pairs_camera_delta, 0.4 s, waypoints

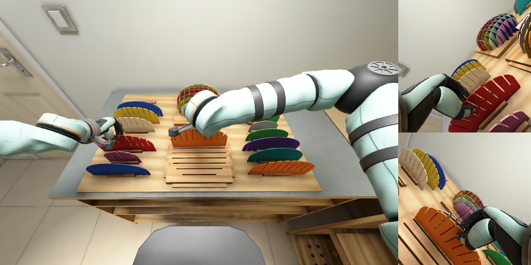R -2 -10 487, 1 59 81, -9 -80 59, 0, tips 15 36 102, 20 45 102, 4 45 101. L -280 13 504, 0 53 85, 0 85 -53, 16, tips 13 -25 105, 18 -53 105, 3 -53 106. Base. Head 0 45. Camera 1370, 0 -62 -78

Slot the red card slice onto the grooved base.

R: position x=+0 y=+0 z=+0 grip=+1 thumb thumb_x=+1 thumb_y=+13 thumb_z=-7 index index_x=-2 index_y=-7 index_z=-3 middle middle_x=+0 middle_y=-4 middle_z=-2 | L: position x=+0 y=+0 z=+0 rotation rx=+0.0 ry=+0.0 rz=-0.7 grip=-16 thumb thumb_x=+2 thumb_y=-16 thumb_z=-5 index index_x=+0 index_y=+9 index_z=-3 middle middle_x=+1 middle_y=+9 middle_z=-4 | base forward=+0 left=+0 turn_left=+0.0 | head pan=-0.1 tilt=-0.1
